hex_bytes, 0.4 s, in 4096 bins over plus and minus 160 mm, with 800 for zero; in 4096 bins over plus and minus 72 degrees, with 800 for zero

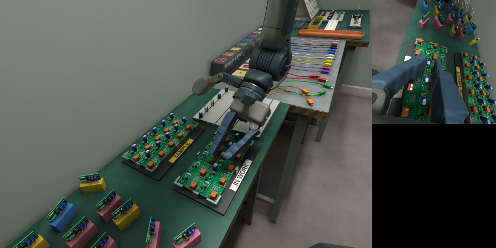R 43 360 372, -57 64 -51, -75 -15 65, 18. Base. Camera 424, -5 59 81, 100 9 0

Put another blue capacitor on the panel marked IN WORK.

6879526E09716594C9CCA800800800
